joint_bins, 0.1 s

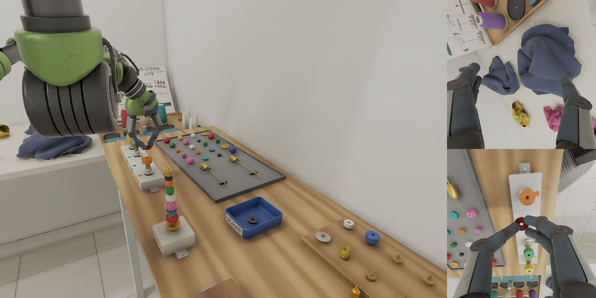R joints -38 -2 99 -38 -85 -108, 432 -34 111, 0 0 -100, -82 57 0, 7, tips 0 -12 145, 12 13 146, -12 12 146. L joints 28 8 94 -6 -108 -8, 521 467 148, 49 27 -83, -80 -25 -55, 126, tips 0 75 145, 12 -74 147, -12 -74 147. Torso joints 812. Base. Camera -157 -542 419, 84 37 -40, 41 -91 1

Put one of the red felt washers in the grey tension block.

127 129 123 128 130 131 0 128 128 128 128 128 128 128 128 128 128 128 128 128 128 128 255 128 128 128 128 128 128 128 128 128 128 128 128 128
